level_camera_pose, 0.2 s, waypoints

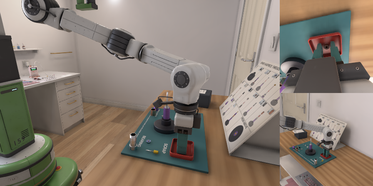R 133 315 440, 0 100 0, -32 0 -95, 25. Base. Camera 340, 0 29 96, 100 0 0
R533579360500600500468500405025 B500500500

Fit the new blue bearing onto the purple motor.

R533574360500600500469500405025 B500499500
